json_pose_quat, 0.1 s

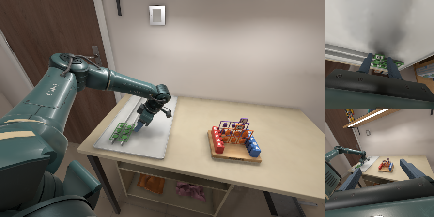R 282 -301 342, 64 76 -7, 77 -64 1, 110. L 436 427 41, -24 48 -84, -89 -45 0, 41. Base. Head 35 35. Camera 101 51 481, 67 47 -57, 58 -82 0
{"right": {"position": [0.282, -0.301, 0.342], "rotation": [0.285, -0.661, -0.312, -0.619], "gripper": 0.110}, "left": {"position": [0.436, 0.427, 0.041], "rotation": [0.145, -0.817, 0.505, 0.239], "gripper": 0.041}, "base": [0.000, 0.000, 0.000], "head": [0.613, 0.609]}

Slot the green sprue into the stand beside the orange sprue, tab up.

{"left": {"position": [0.432, 0.435, 0.026], "rotation": [0.146, -0.817, 0.505, 0.237]}, "head": [0.612, 0.609]}
